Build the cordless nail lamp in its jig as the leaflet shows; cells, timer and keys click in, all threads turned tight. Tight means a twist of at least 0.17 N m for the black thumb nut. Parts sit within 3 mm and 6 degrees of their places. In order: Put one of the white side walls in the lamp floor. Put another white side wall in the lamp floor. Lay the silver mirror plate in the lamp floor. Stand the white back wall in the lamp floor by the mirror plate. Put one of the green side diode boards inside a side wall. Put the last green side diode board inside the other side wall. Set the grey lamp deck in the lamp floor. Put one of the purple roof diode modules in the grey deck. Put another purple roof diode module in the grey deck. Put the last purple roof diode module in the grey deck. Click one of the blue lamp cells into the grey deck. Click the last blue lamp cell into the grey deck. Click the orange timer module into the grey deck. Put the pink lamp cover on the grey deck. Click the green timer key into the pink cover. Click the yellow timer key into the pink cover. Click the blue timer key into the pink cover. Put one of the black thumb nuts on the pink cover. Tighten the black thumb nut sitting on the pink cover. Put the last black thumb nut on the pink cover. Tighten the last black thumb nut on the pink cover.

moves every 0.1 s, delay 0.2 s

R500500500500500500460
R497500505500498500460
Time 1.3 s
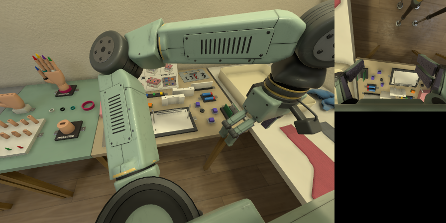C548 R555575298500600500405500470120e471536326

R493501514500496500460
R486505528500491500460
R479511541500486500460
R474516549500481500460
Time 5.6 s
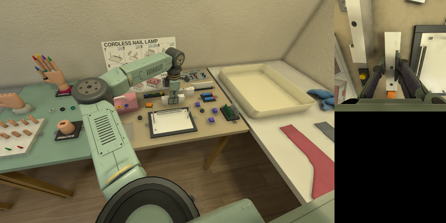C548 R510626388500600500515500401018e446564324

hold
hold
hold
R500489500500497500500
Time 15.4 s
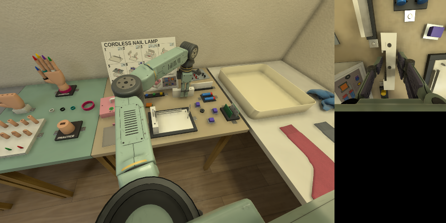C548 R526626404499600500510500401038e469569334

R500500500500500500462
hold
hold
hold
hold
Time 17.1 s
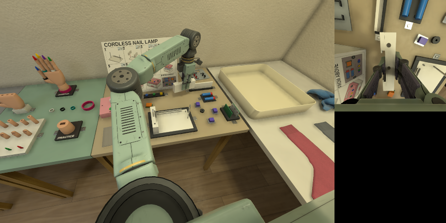C548 R527607400500600501547500412018e467559332

R503474461499460500500e480486488
R503483455499459500500
R503490452499459500500
R503495449499460500500
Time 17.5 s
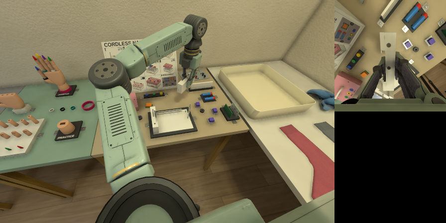C548 R528595384500600501587501450018e459552328

R504497447499461499500
R503499452499468499500
R503502459499475499500
R502505473499484500500
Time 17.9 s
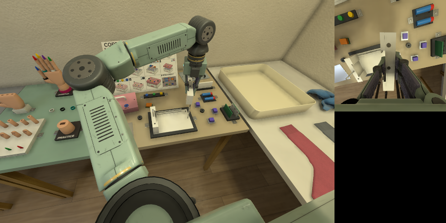C548 R528594364500600501600500501018e450546321

R501507486499492500500
R500505495499497500500
hold
hold
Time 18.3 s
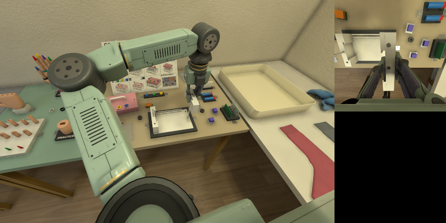C548 R529596356500600500599500516018e447545319

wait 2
R500501500
R500503500500500499500
R500505500
R500505500
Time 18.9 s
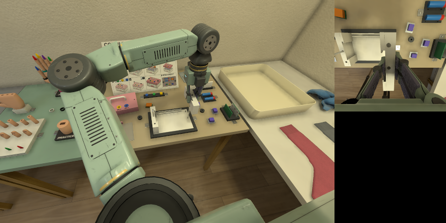C548 R529596356500600500599500516018e447545319

R500505500499500499500
R499505501498500497500
R498505502497500496500
R498504502497500496500
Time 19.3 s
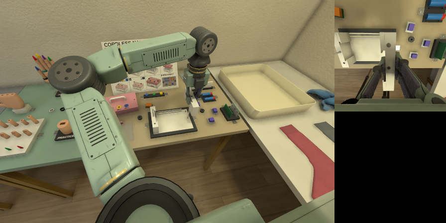C548 R529599356503600499599498516018e446547319

R498503501498500497500
R499503500
R500503500
R501503500501500501500
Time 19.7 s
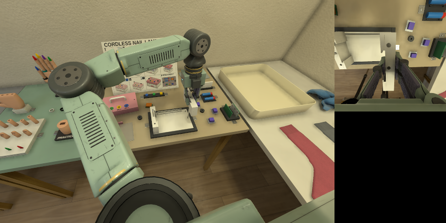C548 R528600357507600496598494516018e444550318

R501503499502500503500
R502504499503500505500
R502503498503500505500
R502502499
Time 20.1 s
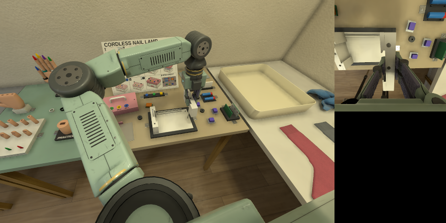C548 R529602357503600498599497516018e445549319

hold
hold
R500507500
R500516500
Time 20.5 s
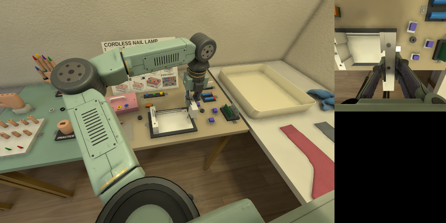C548 R529602356501600500599499516018e446548319

R500526500
R500531500
R500531499
R500528500
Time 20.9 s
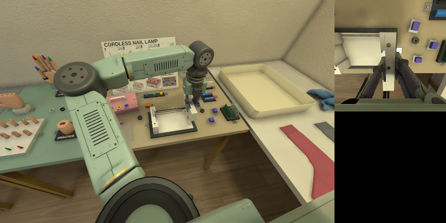C548 R529611356501600500599499516018e445552320

R500521500
R500515500
R500510500e500509502
R500508500
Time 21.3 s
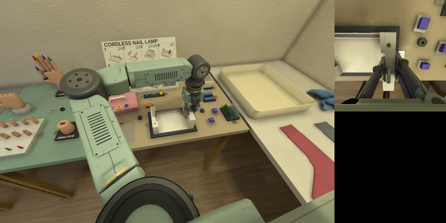C548 R529621356501600500599499516018e445556321

hold
hold
R500501500
hold
R500501500500500500510
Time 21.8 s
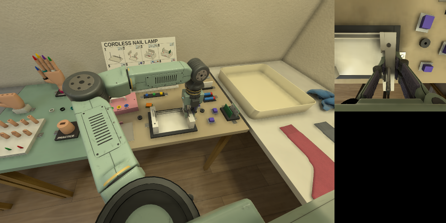C548 R529623356501600500599499516018e445558322

R500501500500500500509
R500500500
hold
hold
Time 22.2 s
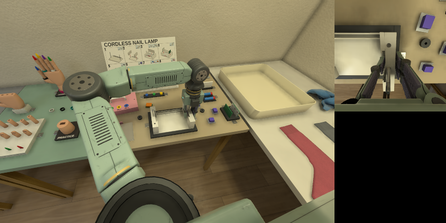C548 R529623356501600500599499516027e445558322

hold
R500490500
R500477500500500500495
R499460500
R497449500
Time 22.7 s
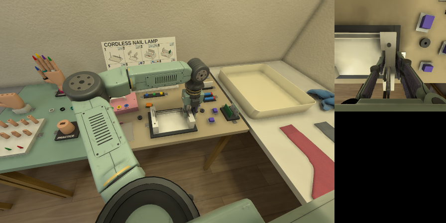C548 R529620356501600500599499516027e445556321

R491441499
R483443498
R471458497
R460476497500499500500
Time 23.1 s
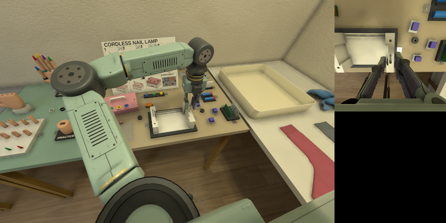C548 R527599356501600500599499516022e444546317

R447496496500493500500e465505470
R439506495500485500500e461509464
R434511494499476500500e461509459
R435511494499469501500
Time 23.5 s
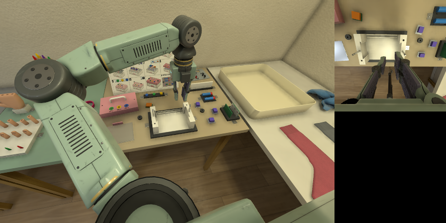C548 R509591355501600501597499522022e430546305

R435512494499464501500
R435512494500461501500
R437511494500460500500
R438510494499459501500
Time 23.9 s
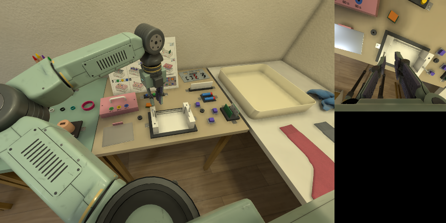C548 R482596353501600500578499562022e417547286

R438510495499460501500e486503463
R438513495500461501500e489503466
R441522495500462500500e490507470
R452531495500466500500e492509477
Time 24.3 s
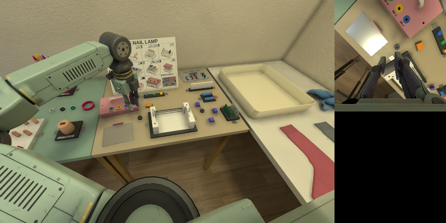C548 R456600351501600500532500595022e411548270

R468540497500471501500e493514486
R482542499500478501500
R494534500500486501500
R499523500500492500500
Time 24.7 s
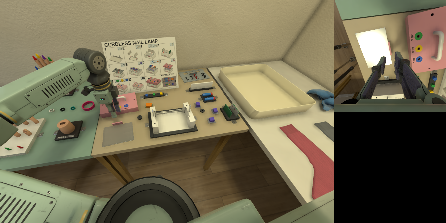C548 R439614349500600500486500599022e408553264

R501511500
hold
hold
hold
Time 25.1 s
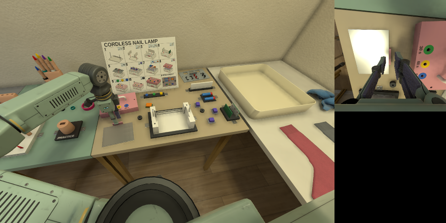C548 R438622349500600500476500597022e407555264

hold
R500508499
R500516499500501500500
R500518499
R500513500
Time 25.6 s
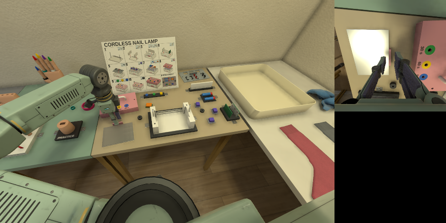C548 R438625349500600500477500597022e407557264

R500507500
hold
hold
R500501500500500500478
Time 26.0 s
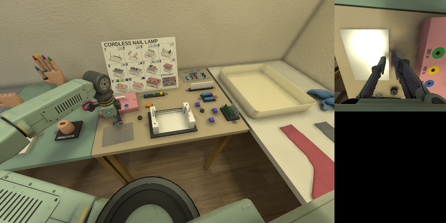C548 R438629349500600500477500597022e407558265

hold
hold
hold
hold
hold
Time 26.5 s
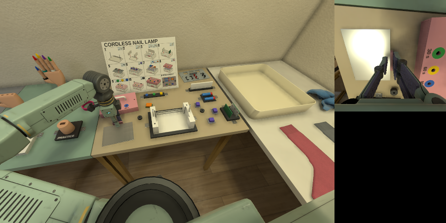C548 R438629349500600500477500597009e407558265

hold
hold
hold
hold
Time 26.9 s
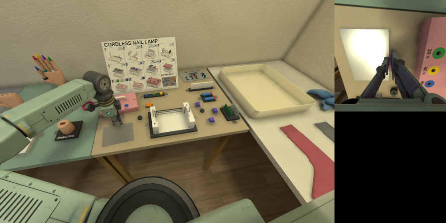C548 R438629349500600500477500597005e407558265

R501489500500507500500
R501478500500515500500
R502468500500526500500
R504464499500535501500
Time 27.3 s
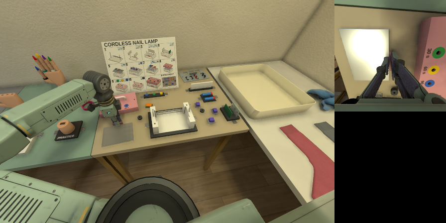C548 R438626349500600500484500599005e407557264

R508464499500541500500
R511468498500542500500
R515471498499543500500e502498507
R519476497499542500500
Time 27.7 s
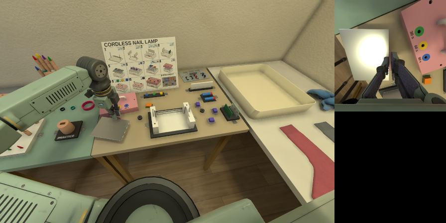C548 R441612349500600501533499595005e408553264

R523482497499542500500
R524487497500541500500
R526491496500542500500
R527493496500541500500
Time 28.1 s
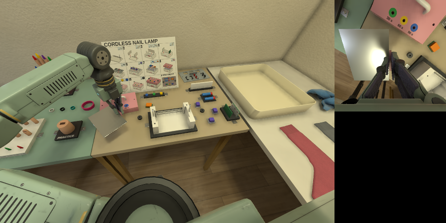C548 R447604348500600500576500566005e409552266

R527493496500542500500
R527493496499542500500e504497513
R528493496499542500500e505491511
R528493496500542500500e506493513
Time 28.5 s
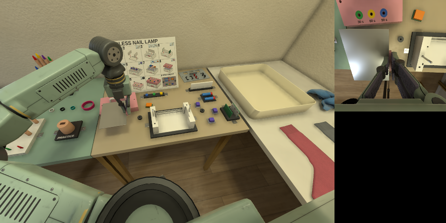C548 R459600346500600501600500505005e410554272

R529493495500542499500
R529493496500542499500
R530493495500542500500e508490514
R532492495500542500500e510487516
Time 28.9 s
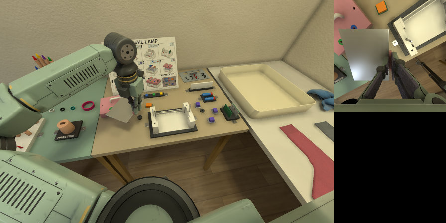C548 R471597344500600500585500448005e412553278

R535490494500541500500
R539490494499540500500
R545490493499531500500
R551491493500521500500
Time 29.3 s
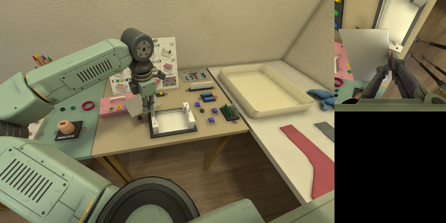C548 R485594341500600500541500409005e417550287

R547506493500510500500
R539523494
R525539496500500499500
R514544498
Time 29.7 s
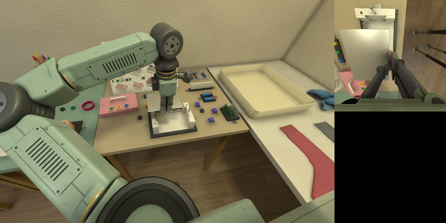C548 R504594338499600500516500401005e425548300

R505536499
R501526499
R500512500
hold
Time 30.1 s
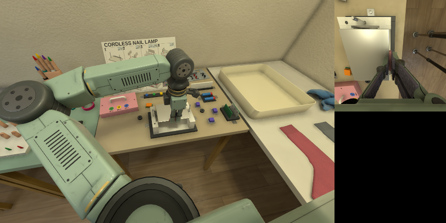C548 R509609337500600500516500401005e426554303

hold
hold
R499500500
hold
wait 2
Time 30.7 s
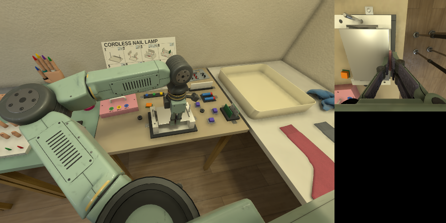C548 R509611337500600500516500401005e426554303

R500501500
R499504501
R499511501
R500517500500500499500
R500523500
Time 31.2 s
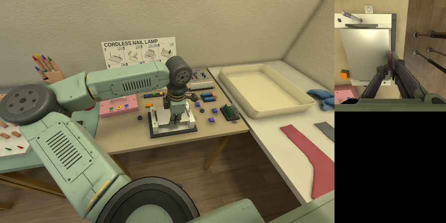C548 R509613337500600500516500401005e425555303

R500525500500500500500
R500522500
R500516500
R500511500
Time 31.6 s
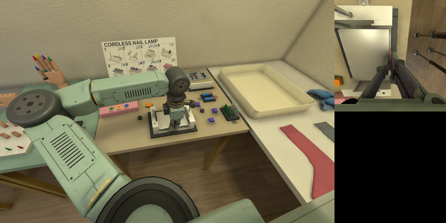C548 R509623337500600499516499401005e425560304

R500508500
R500505500
hold
R500501500
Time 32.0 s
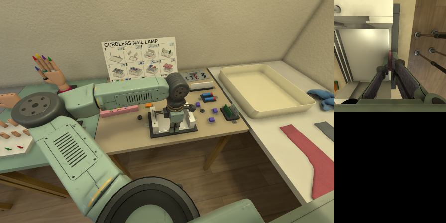C548 R509626337500600500516500401005e425561304

hold
R500500500
hold
hold
hold
R500500500500500500510
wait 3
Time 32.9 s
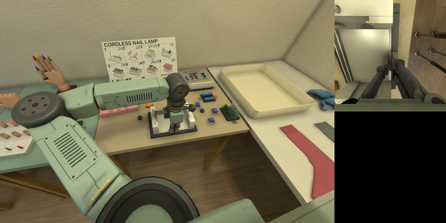C548 R509626337500600500516500401007e425561304

hold
hold
R500491500
R500482500
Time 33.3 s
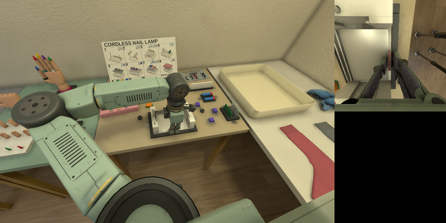C548 R509626337500600500516500401016e425561304

R500476500
R500476500
R500469500
R500461500
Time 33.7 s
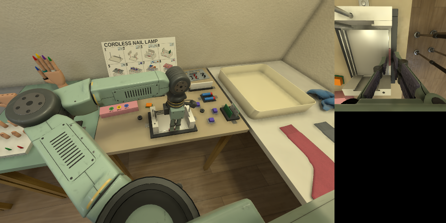C548 R509618337500600500516500401016e425557303

R500458500
R500461500
R500471500
R500480500499500500500
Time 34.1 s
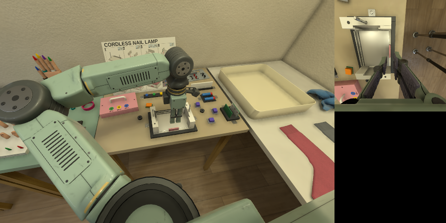C548 R509602337500600500516500401016e426550302

R500491500
R500497500
hold
hold
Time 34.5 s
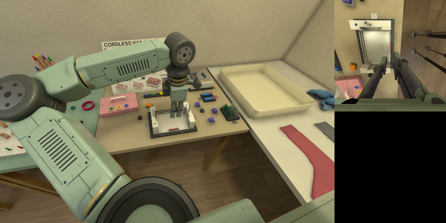C548 R509596337500600499516499401016e427547301

hold
B503496500
B509489500
R501501501 B516481500
B522473500
B526467499
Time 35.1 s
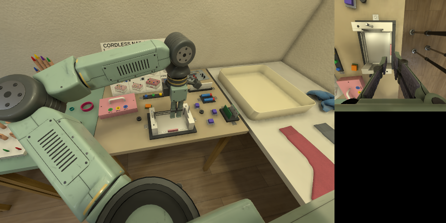C548 R509596337500600499516499401016e427547302

B530463499
B532460499
B533459500
B533459500
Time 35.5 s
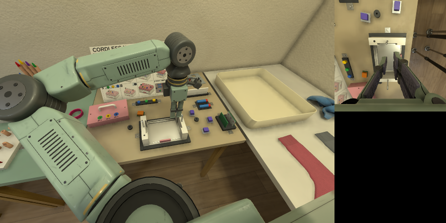C548 R509596337500600499516499401016e427547301

B531462500
B528466500
B523471500
B518478499
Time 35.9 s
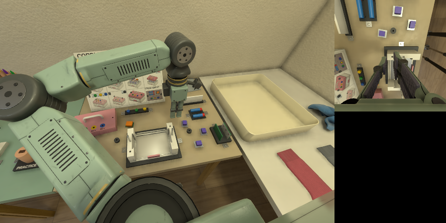C549 R509596337500600499516499401016e427547301

B512485499
hold
hold
hold
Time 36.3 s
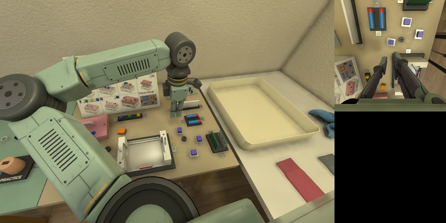C549 R509596337500600499516499401016e427547301

hold
hold
hold
hold
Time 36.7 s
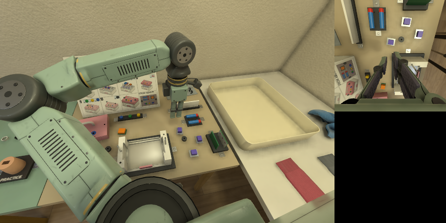C548 R509596337500600499516499401016e427547301

R504500508500500500510
R508502517
R514507530
R518513539
R522517547501500500500
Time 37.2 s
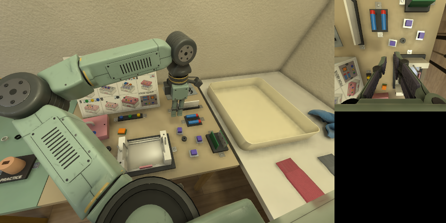C548 R511597342500600499516499401025e431547306

R523519550
R524520549
R523521547
R519519540502499500500
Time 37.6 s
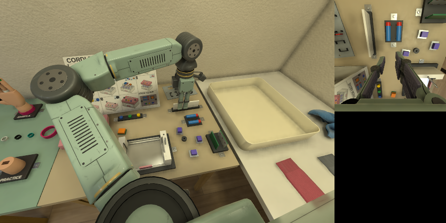C548 R520604360500600499516499401026e443551318

R513516530
R508513518
R505511510
hold
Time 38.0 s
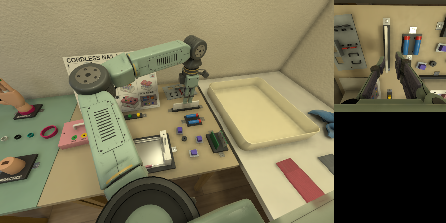C548 R527611375500600500517500401026e453555325

R500502501
hold
hold
hold
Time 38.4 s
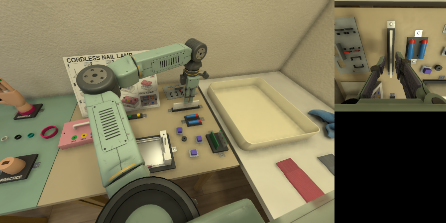C548 R528613376500600500517500401026e453556326

R499506499
R499513499
R499520499
R500521499
R499518499
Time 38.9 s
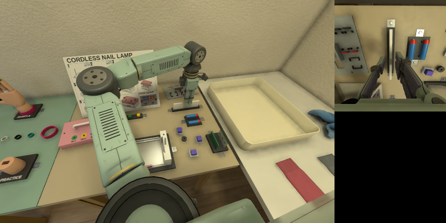C548 R528618376500600500517500401026e452558326

R500512500
hold
R500502500
hold
